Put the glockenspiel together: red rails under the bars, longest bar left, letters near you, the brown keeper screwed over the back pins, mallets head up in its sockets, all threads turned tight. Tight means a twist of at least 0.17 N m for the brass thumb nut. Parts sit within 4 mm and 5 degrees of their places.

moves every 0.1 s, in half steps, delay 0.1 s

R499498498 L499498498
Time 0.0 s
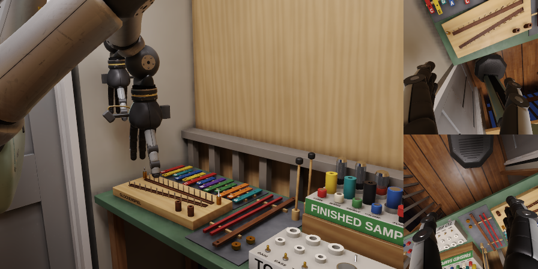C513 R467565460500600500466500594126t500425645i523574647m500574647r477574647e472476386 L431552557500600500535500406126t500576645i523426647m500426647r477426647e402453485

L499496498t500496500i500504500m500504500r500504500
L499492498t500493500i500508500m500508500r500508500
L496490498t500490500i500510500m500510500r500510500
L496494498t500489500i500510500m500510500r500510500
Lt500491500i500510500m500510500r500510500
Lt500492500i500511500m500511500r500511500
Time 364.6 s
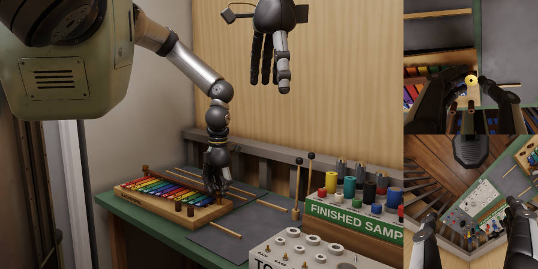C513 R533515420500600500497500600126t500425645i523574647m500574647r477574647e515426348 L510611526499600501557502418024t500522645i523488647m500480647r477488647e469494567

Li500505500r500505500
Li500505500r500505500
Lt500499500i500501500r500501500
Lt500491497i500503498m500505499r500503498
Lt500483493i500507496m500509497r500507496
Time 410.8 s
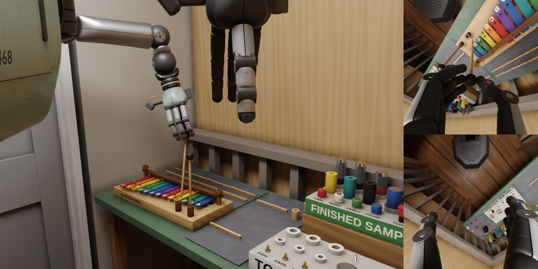C513 R511515365500600500499500600126t500425645i523574647m500574647r477574647e491426293 L484566531525594477515520597018t500519644i523484646m500483647r477486646e402483515

L503498500
hold
hold
hold
L494500490
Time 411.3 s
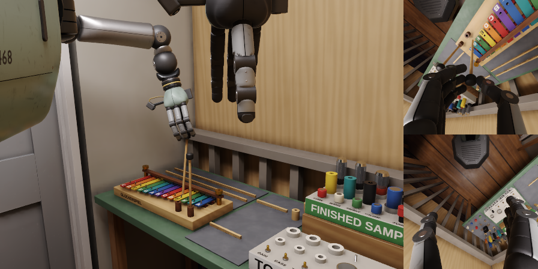C513 R511515365500600500499500600126t500425645i523574647m500574647r477574647e491426293 L485566531525594477515520597018t500519644i523484646m500483647r477486646e403482515

L490502482
L488504476
L487506472
L488504476
L491502484
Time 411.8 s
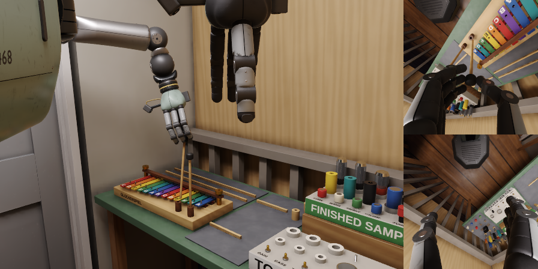C513 R511515364500600500499500600126t500425645i523574647m500574647r477574647e491426293 L483568526525594477515520597018t500519644i523484646m500483647r477486646e399483514

L494502490
L496500493
L496498495
hold
hold
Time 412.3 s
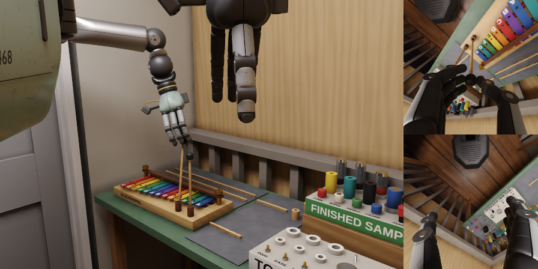C513 R511515365500600500499500600126t500425645i523574647m500574647r477574647e491426293 L482568524525594477515520597018t500519644i523484646m500483647r477486646e398483514

hold
hold
L493498498
L490498501
L492500499
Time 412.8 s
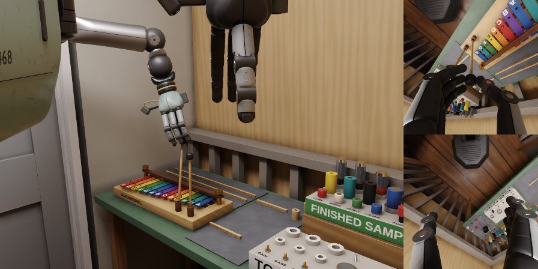C513 R511515364500600500499500600126t500425645i523574647m500574647r477574647e491426293 L481568524525594477515520597018t500519644i523484646m500483647r477486646e397483513

hold
L499502496
L500504497
L500504497
L499502496
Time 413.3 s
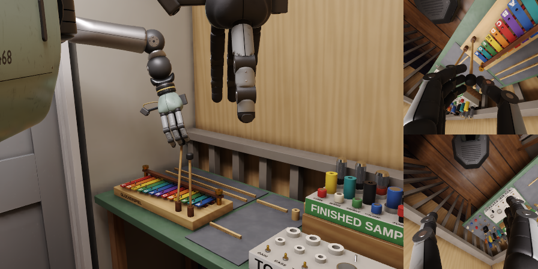C513 R511515364500600500499500600126t500425645i523574647m500574647r477574647e491426293 L481570524525594477515520597018t500519644i523484646m500483647r477486646e397483513

L497502497
L497502497
hold
L499500498
hold
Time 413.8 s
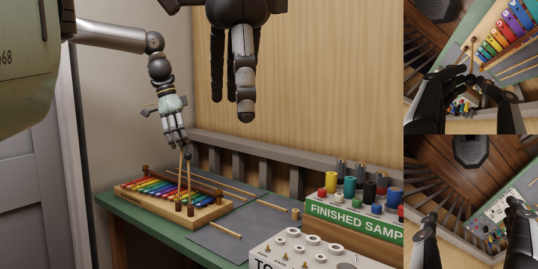C513 R511515364500600500499500600126t500425645i523574647m500574647r477574647e491426293 L481571524525594477515520597018t500519644i523484646m500483647r477486646e397483513

hold
hold
L492500488506500498500
L489502478512500495500
L483504467519500492500e455510483
L478506461522500489500e444512477
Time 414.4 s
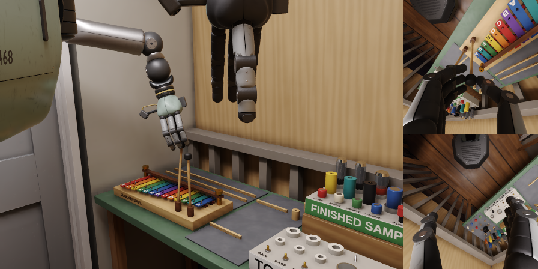C513 R511515365500600500499500600126t500425645i523574647m500574647r477574647e491426293 L480571522526595481516515598018t500519644i523484646m500483647r477486646e394483512

L481510469515500490500
L487514482508500494500
L496516493
L499514498502500499500
L499508498
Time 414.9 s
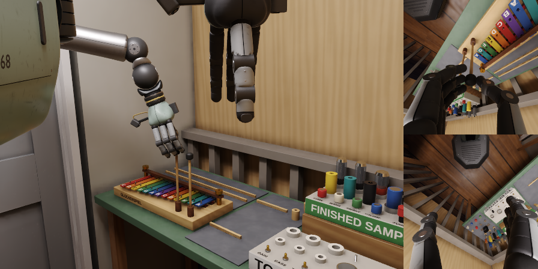C513 R511515364500600500499500600126t500425645i523574647m500574647r477574647e490427293 L477575516532594492516502599018t500519644i523484646m500483647r477486646e385485508

hold
hold
hold
L499500498
L499500498
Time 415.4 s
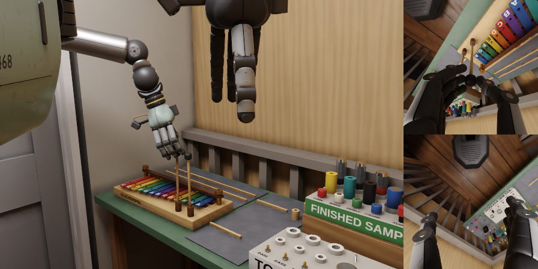C513 R511515364500600500499500600126t500425645i523574647m500574647r477574647e490427293 L477576516533594493516502599018t500519644i523484646m500483647r477486646e385485508

hold
hold
hold
Lt500499500m500504499
Lm500502499
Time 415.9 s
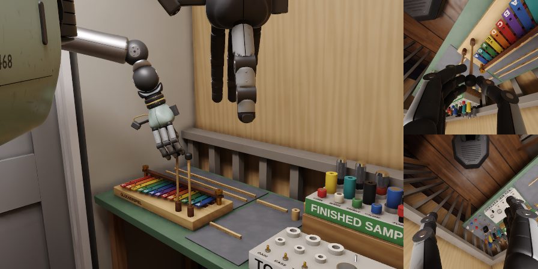C513 R511515364500600500499500600126t500425645i523574647m500574647r477574647e490427293 L477576516533594492516502599018t500519644i523484646m500483647r477486646e385485508

Lt500500499m500499500
Lt500501500i500499500r500499500
Lm500499500
Lt500502500i500498500m500499500r500498500
Lt500502500i500497500m500498500r500497500
Lt500506500i500494500m500494500r500493500
Lr500492501
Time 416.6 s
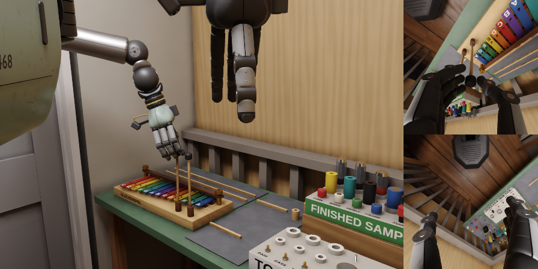C513 R511515364500600500499500600126t500425645i523574647m500574647r477574647e490427293 L477576516533594492516502599023t500521644i523481646m500480647r477484646e385485508

Li500496501m500496500
Li500497501
Lr500498500
hold
Lr500499500
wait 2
Re507494502 L503496500501500502500t500499500i500502500m500502500r500502500e511488507
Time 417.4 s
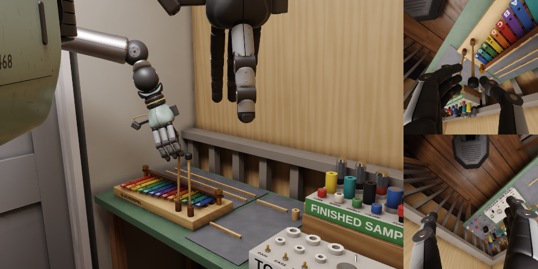C513 R511515364500600500499500600126t500425645i523574647m500574647r477574647e490427293 L477576516533594492516502599032t500526644i523476647m500476647r477476646e385485508

L507494502t500496500i500505500m500505500r500505500
L507496502503500500500i500505500m500505500
L504498502t500496501i500505500m500505500r500504500
L503494500t500499501i500501500m500501500r500499500
L500496500t500499500i500501500m500501500r500501500
